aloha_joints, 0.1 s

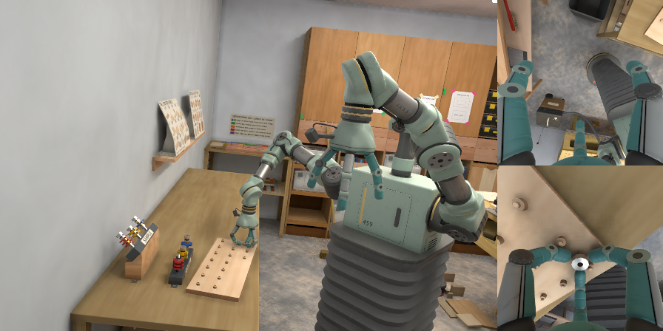R joints 50 114 -96 122 -114 53 33, 145 -554 18, 0 0 -100, -81 58 0, 30, tips 0 -23 132, 20 11 132, -20 12 132. L joints 132 0 -126 26 -104 151 -130, 561 114 503, 0 0 -100, 0 -100 0, 142, tips 0 82 147, 71 -41 147, -71 -41 147. Torso joints 412. Base. Camera 1254 514 711, -69 -69 -22, -72 69 10
[2.303, 0.002, -2.206, 0.455, -1.807, 2.632, -2.266, 1.00, 0.000, 0.082, 0.147, 0.071, -0.041, 0.147, -0.071, -0.041, 0.147, 0.879, 1.997, -1.671, 2.135, -1.996, 0.930, 0.574, 0.21, 0.000, -0.023, 0.132, 0.020, 0.011, 0.132, -0.020, 0.012, 0.132, 0.412, 0.000, 0.000, 0.000]

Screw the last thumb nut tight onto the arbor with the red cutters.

[2.303, 0.001, -2.206, 0.455, -1.807, 2.633, -2.266, 1.00, 0.000, 0.082, 0.147, 0.071, -0.041, 0.147, -0.071, -0.041, 0.147, 0.879, 1.997, -1.671, 2.135, -1.996, 0.930, 0.574, 0.17, 0.000, -0.017, 0.132, 0.016, 0.009, 0.132, -0.016, 0.010, 0.132, 0.412, 0.000, 0.000, 0.000]
